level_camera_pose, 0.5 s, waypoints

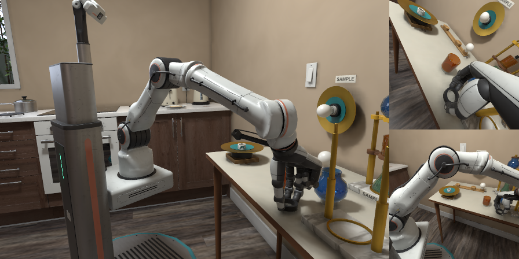R 261 339 645, 1 100 1, 71 -1 70, 46, tips 22 31 177, 33 98 178, 8 100 178, -14 58 85, -30 57 77. Base. Camera 366, -1 19 98, 100 3 0
R565585411501600501571499570046t500500500i500500500m500500500r500500500l500500500 B500500500

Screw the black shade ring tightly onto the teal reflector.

R568563416524597494563489577032t502526494i499489497m500487496r499501494l500502495
